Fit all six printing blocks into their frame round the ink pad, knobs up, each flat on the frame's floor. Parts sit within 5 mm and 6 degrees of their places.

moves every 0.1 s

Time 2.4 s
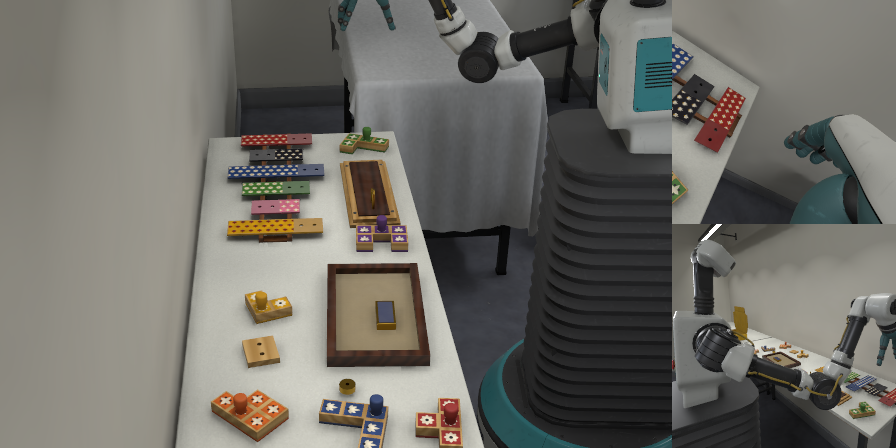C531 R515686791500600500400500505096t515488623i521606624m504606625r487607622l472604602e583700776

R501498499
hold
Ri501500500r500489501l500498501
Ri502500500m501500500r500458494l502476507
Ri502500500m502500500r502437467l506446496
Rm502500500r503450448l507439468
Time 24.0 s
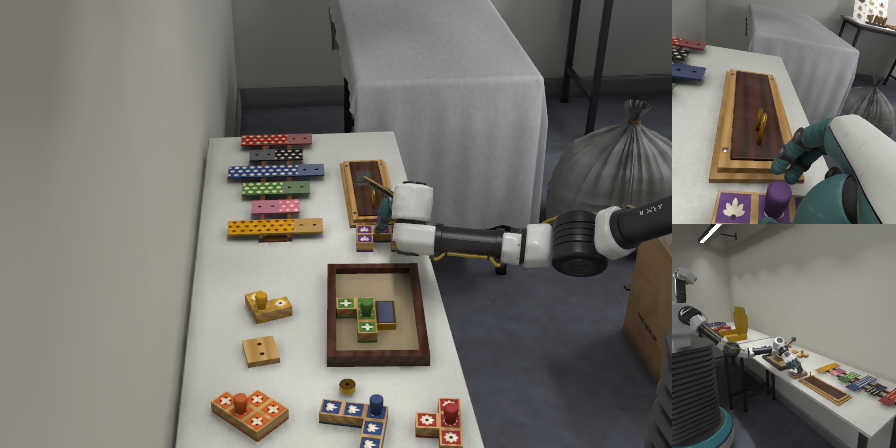C531 R520746663465587535534477591034t515522624i524572625m507571626r490540566l479539559e603716592

Rt500505500i500495500m500494499
Rt500504500i500495500m500494499
Rt500504500i500496500m500495500
Rt500504500i500495500m500496500
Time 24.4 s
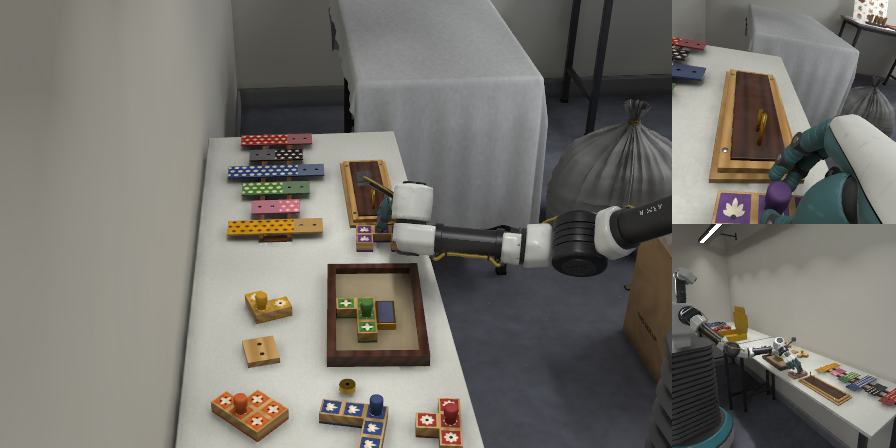C531 R520746663465587535534477591021t515528624i524565625m507563625r490540566l479539559e603716592

Rt500504500i500495500m500495500
Rt500504500i500495500m499500500
Rt500502499i500499499m499499499
Rt501508497i499498498m499497498r500500499l500501499
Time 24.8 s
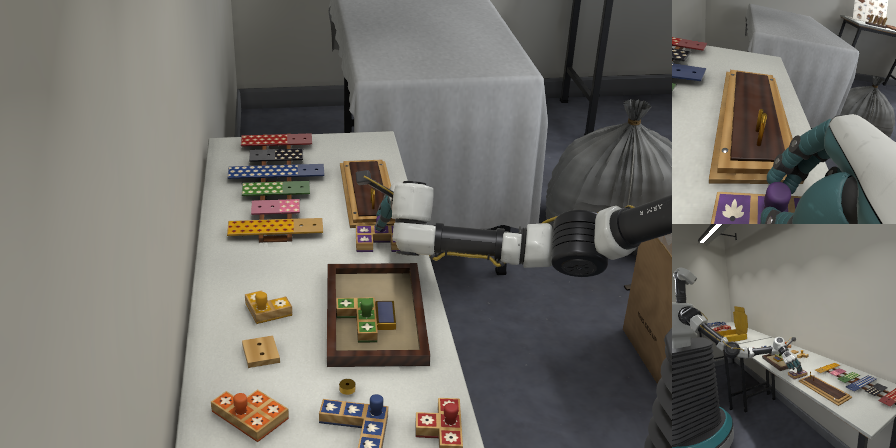C531 R520746663465587535534477591017t515529625i524562626m506562625r490540566l479539559e603716592

Rt501510497i499496498m500495498r500500497l501500497
Rl501500497
Rr500500497l501501497
Rr500500497l501500498
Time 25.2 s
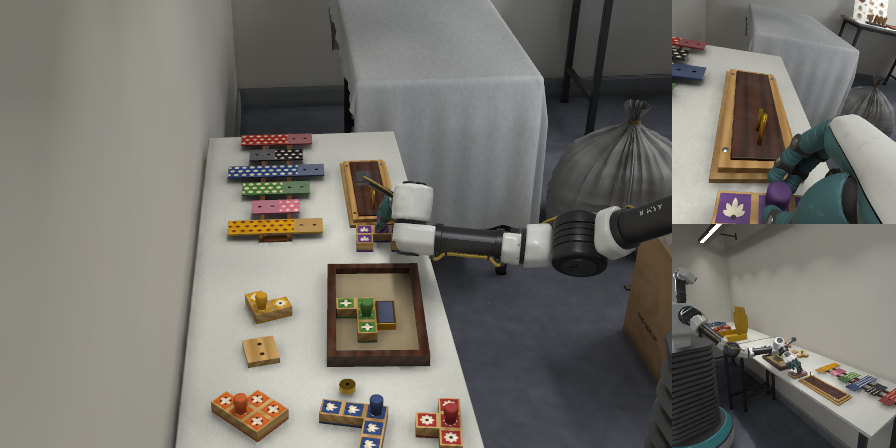C531 R520746663465587535534477591016t515531624i524562625m506561625r490540563l479539557e603716592

R502492499l500500498
R502483499t500508498r500500497l500500498
R501471499
R500459496500497500500t500509498r500501497l500501498
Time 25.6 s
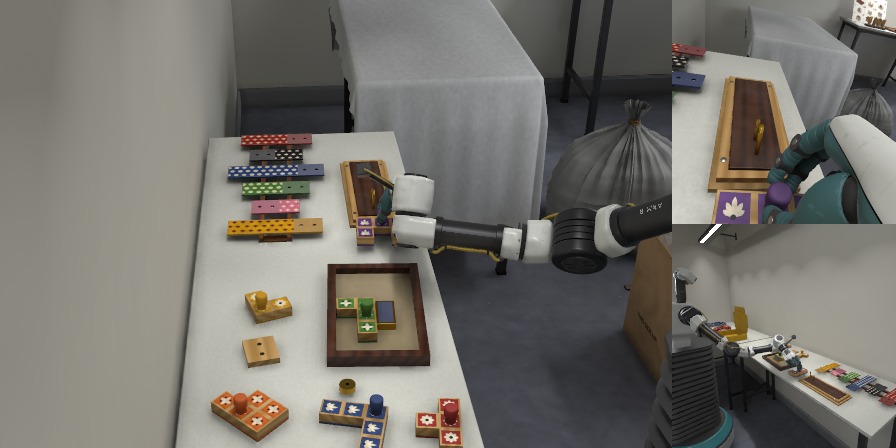C531 R520740663465587535534476591015t515531624i524561625m506561625r490540559l479540554e604715594

R499458491500492500500t501510497i499496499m500495498l500501498
R497467486500487500500t501512497i499495499m500494498r500501498
R495479481500483500500t501513496m500493497l500501499
R494489479500481500500r500501499l500501499
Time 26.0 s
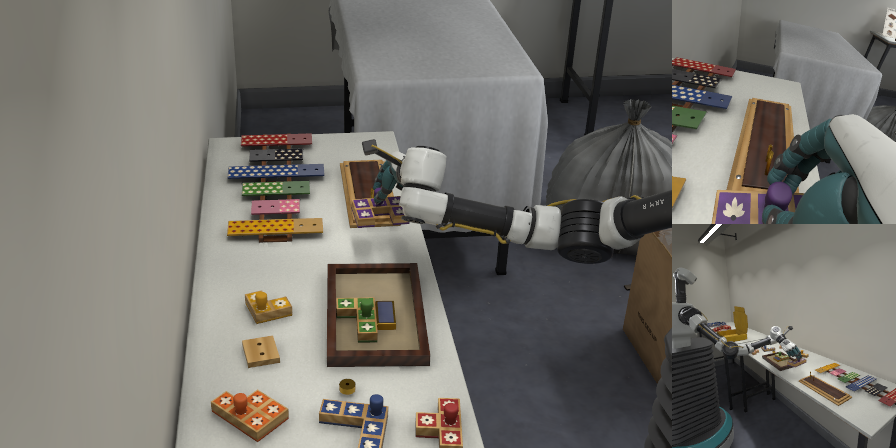C531 R518726657459587529517476596015t515531624i523561625m506561625r490541557l478541552e608714600

R495496480500481500500t501513496i499494498
R494498480500481500500r499501499
R494498480500481500500
R494497480500481500500
